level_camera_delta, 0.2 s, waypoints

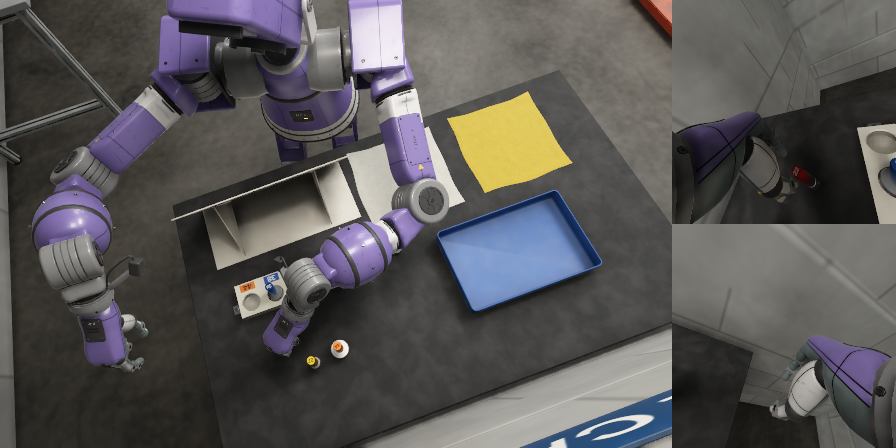R -436 769 87, 0 100 0, 3 0 -100, 20, tips 15 22 124, 15 72 126, 7 43 74, -10 40 66. L -206 968 129, 0 100 0, 62 0 78, 20, tips 15 -22 124, 15 -71 125, 6 -44 75, -10 -40 66. Base. Camera 1092, -9 92 38, 100 10 0

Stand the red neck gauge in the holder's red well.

R500500500500500500499t500500500i500500500m500500500r500500498 L501540501500500501499t500498500i500501500m500500500r500500500 B500500500
